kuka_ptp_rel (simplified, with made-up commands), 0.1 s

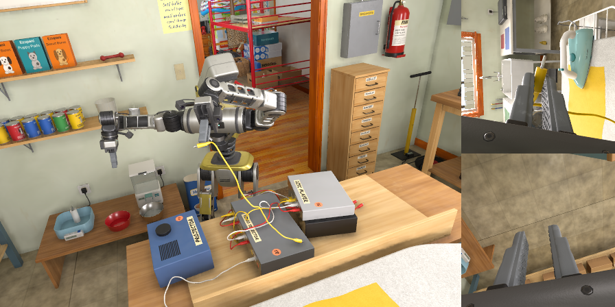R joints 83 88 -57 118 -85 107 -87, 344 -402 268, 16 -5 -99, 88 46 12, 24. L joints 124 21 -91 65 -116 72 140, 660 147 537, 90 10 -43, -43 0 -90, 11. Torso joints 396. Base. Camera 1393 415 897, -86 -23 -47, -20 97 -10

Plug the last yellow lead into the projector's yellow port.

R: PTP_REL {A1 0.02, A2 -0.06, A3 0.01, A4 0.01, A5 -0.01, A6 0.05, A7 0.06}
L: PTP_REL {A1 0.36, A2 -0.42, A3 0.23, A4 -0.85, A5 -0.96, A6 -0.67, A7 0.51}
L: GRIP(0.3)
